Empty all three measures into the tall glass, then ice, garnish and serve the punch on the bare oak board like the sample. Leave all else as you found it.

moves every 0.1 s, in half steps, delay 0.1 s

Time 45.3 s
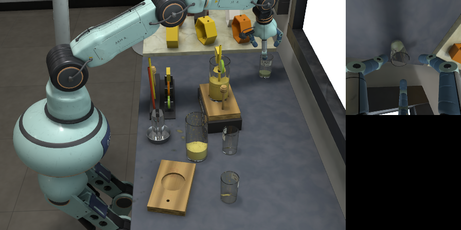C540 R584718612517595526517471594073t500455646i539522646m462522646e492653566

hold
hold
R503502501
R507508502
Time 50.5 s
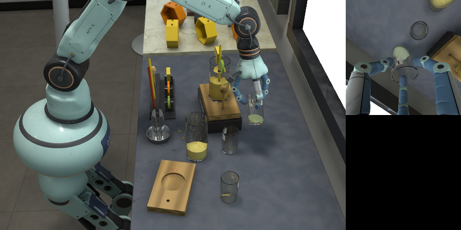C540 R555704508515597482486521597045t500469646i527515645m474515645e466613532

R415498446496498501500
R410498452
R407496453
R409496454
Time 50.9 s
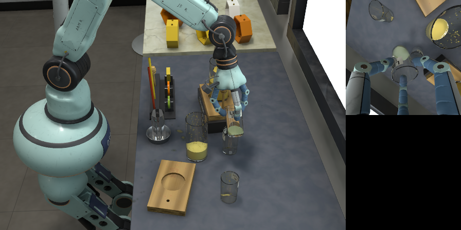C540 R537704496516597479484523596045t500469646i527515645m474515645e453606530

R419498459
R429500464
R450500474
R468498485
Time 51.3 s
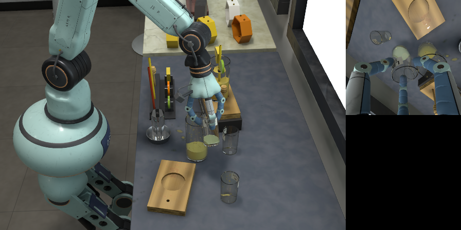C540 R519704487516597479484523596045t500469646i527515645m474515645e442601531

R485498494
hold
Rm522487490
hold
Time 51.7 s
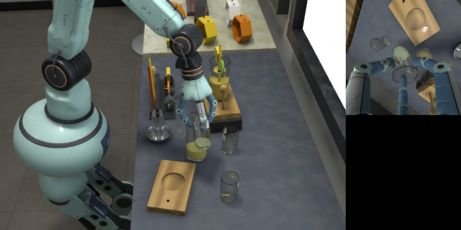C540 R514704485515597479484523596045t500469646i527515645m474515645e439600531

hold
R501500502496500499500
R499500504491500499500
R497502509484500497500
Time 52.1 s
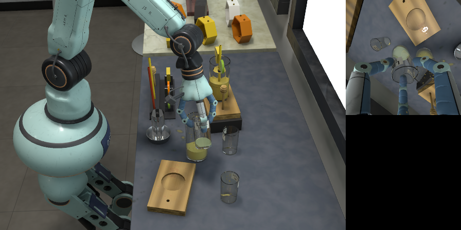C540 R514704485515596478484525596045t500469646i527515645m474515645e439600531

R496502512476500497500
R496502514472500497500
R497502518467500496500
R497502518467500494500
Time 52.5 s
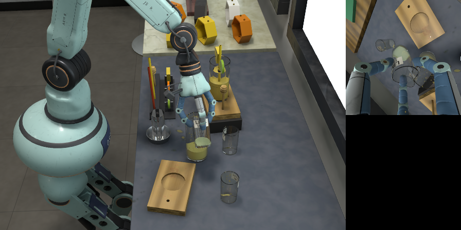C540 R514704486517591462485540590045t500469646i527515645m474515645e436599534

R499502515467500494500
R498500513465500495500
R498500513465500495500
R497500511467500494500
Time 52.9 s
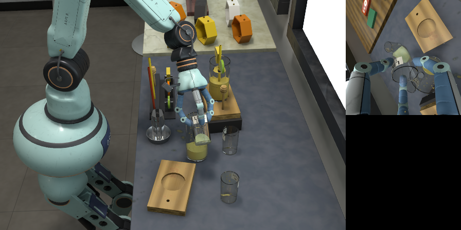C540 R513704489521578440487563577045t500469646i527515645m474515645e437599537

R499500509469500495500
R501500508473500496500
R500500506477500495500
R497500505480500496500
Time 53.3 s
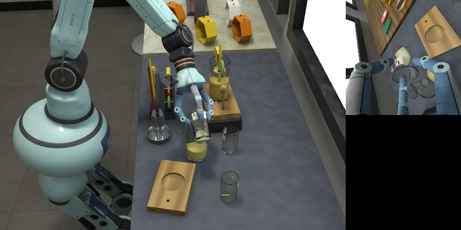C540 R513704491524561425490579561045t500469646i527515645m474515645e442601539

R497500503485500499500
R499500504487500498500
R499498504487500498500
R499498504485500499500
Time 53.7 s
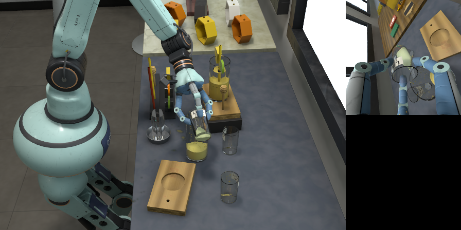C540 R513704492525551418492586550045t500469646i527515645m474515645e447602540

R499498503485500499500
R499498503487500498500
R499498504487500498500
R499498504487500498500
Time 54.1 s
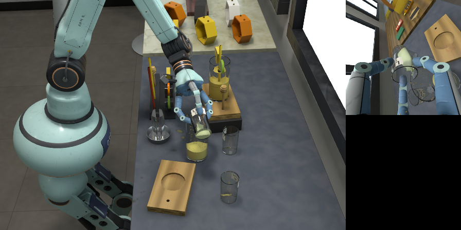C540 R513703493526541413493591541045t500469646i527515645m474515645e451604542

R499498504487500498500
R499498503487500498500
R499498503487500498500
R499498503487500498500
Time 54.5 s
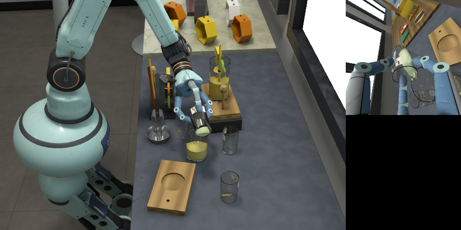C540 R513702493526532409494595532045t500469646i527515645m474515645e456607543

R499496504486500496500
R499498504485500499500
R499498504485500499500
R499498504484500497500
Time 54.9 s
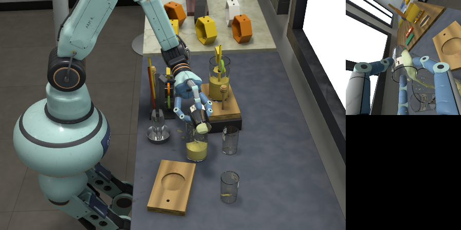C540 R513701494527522406496597522045t500469646i527515645m474515645e460610545

R499498504484500497500
R500498506482500497500
R500498506480500498500
R499500504478500497500
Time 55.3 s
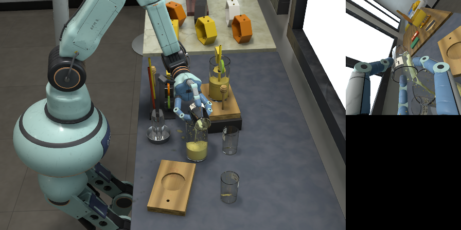C540 R513701495527510404498599510045t500469646i527515645m474515645e466614547

R497500505478500497500
R498500507478498497500
R499498504478498497500
R499498504480500496500
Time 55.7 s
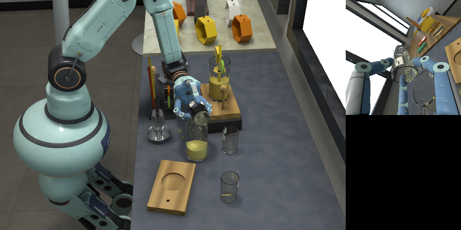C540 R512700496528494404501600494045t500469646i527515645m474515645e474621550

R499500503484502497500
R499500503489500499500
R499500503491500499500
hold
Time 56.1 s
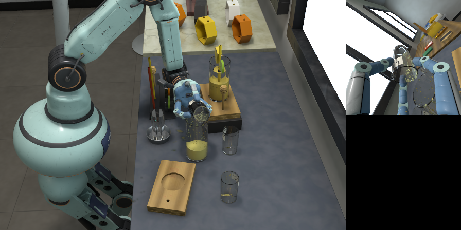C540 R512699497527482405502598482045t500469646i527515645m474515645e479627551

hold
hold
hold
Rt501520492i477485489m521486491
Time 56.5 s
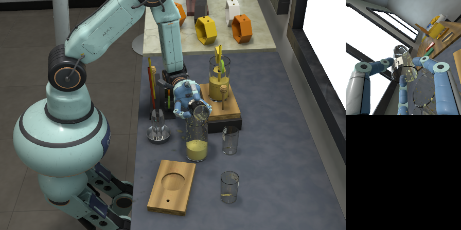C540 R512699497527480406503598480045t500469646i527515645m474515645e480628551

R502498499503500501500
R501500497507500502500
R499500496513500502500
R501502496522500503500
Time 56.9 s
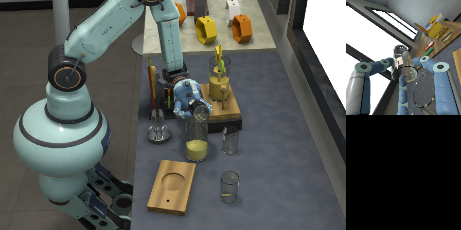C540 R512699497527482405502598482045t500469646i527515645m473514646e479627551

R502502493528500503500
R501502491533500504500
R501502491535500505500t501520492i478486490m521488491
R501502491536500507500t501520492
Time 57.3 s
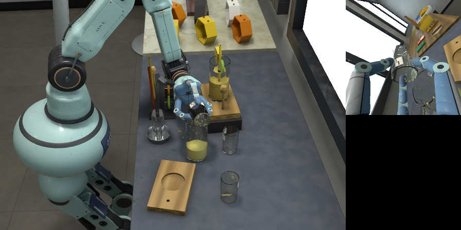C540 R513701496527502404500600502045t500469646i527515645m473514646e470618549

R501502489536500507500t501520492
R503502489537500505500
R501504489535502505500
R501504491535500505500
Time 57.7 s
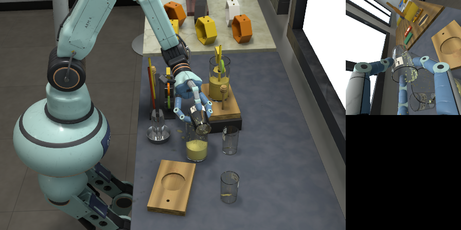C540 R513702493527530408495595529045t500469646i527515646m473515646e457608544

R503502491535500505500
R501500491533500506500
R504500492533500506500
R508498493533500504500
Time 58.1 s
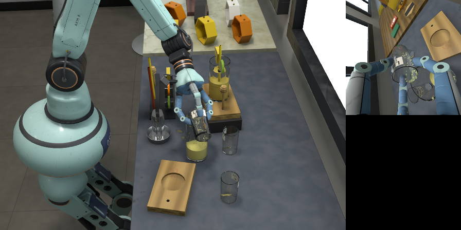C540 R513704492525553419491584553045t500469646i527515646m473515646e446602540

R519496500532502502500
R537492509530502501500
R557486521525502500500
R576482532521502499500
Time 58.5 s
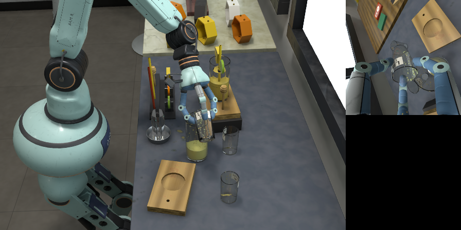C540 R517703492523572434490569572045t500469646i527515646m473515646e441600538

R588480538520504498500
R593480539520504498500
R591480540520504498500
R588480545520504496500
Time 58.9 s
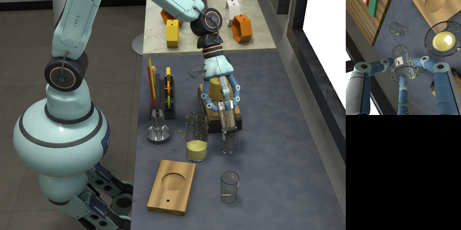C540 R536699500521581446492557582045t500469646i527515646m473515646e449603538

R585484552520504496500
R575488562518504498500
R568492572518504498500
R560496581520504498500
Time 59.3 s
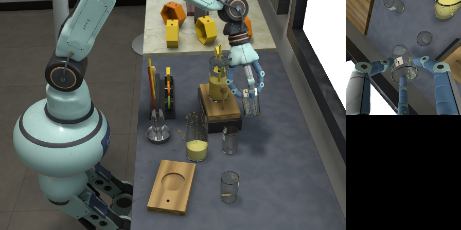C540 R554696512521588458496544590045t500469646i527515646m473515646e461610539

R554500588520506498500
R550504589520506498500
R546508588520504498500
R540516590521504499500
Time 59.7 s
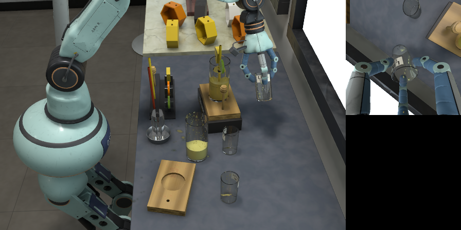C540 R566696531520593471500530595045t500469646i527515646m473515646e470617543

R532526592521506499500
R524534593519506500500
R520538592519506500500
R518540593521506501500
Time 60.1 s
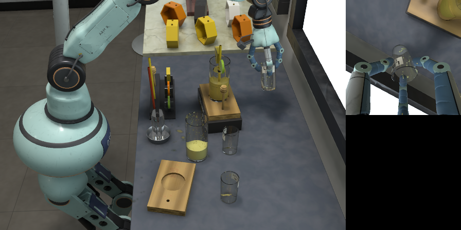C540 R574701552519597484504515599045t500469646i527515646m473515646e478625548

R520540592521506501500
R520540592521506499500t501519492m520488492
R518542593521506499500
R517540591520506502500
